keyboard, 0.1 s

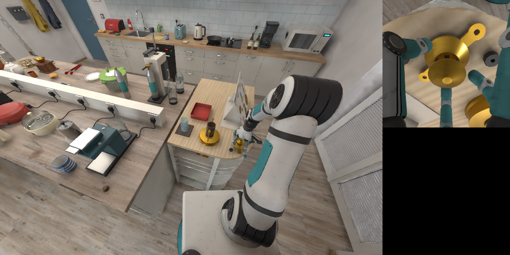R 338 732 491, 0 100 1, -94 0 33, 69, tips 0 -42 147, 107 -34 134, 25 35 147, -25 34 147, -112 -37 129. Base. Camera 777, 0 76 65, 100 0 0

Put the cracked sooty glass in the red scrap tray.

-
